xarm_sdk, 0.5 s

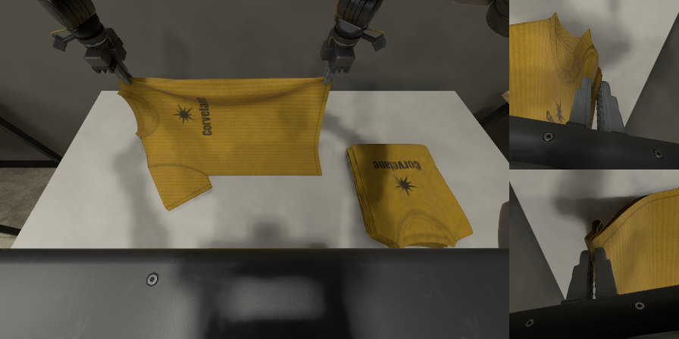R 670 -226 241, 17 0 -99, -99 0 -17, 5. L 670 398 241, 17 0 -98, 98 0 17, 8. Base. Head 0 60. Camera 117 0 633, 50 0 -87, 0 -100 0
right.set_servo_cartesian([669.9, -225.8, 241.2, -170.1, 0.1, -89.9])
right.set_gripper_position(36)
left.set_servo_cartesian([669.7, 398.2, 240.9, 170.0, 0.1, 89.9])
left.set_gripper_position(65)
base.move(0.0, 0.0, 0.0)
head.move(0.0, 60.1)

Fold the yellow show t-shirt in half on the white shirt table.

right.set_servo_cartesian([670.0, -225.4, 293.2, -170.1, 0.0, -89.9])
right.set_gripper_position(50)
left.set_servo_cartesian([669.9, 398.2, 293.0, 170.0, 0.1, 89.9])
left.set_gripper_position(52)
base.move(0.1, 0.0, 0.0)
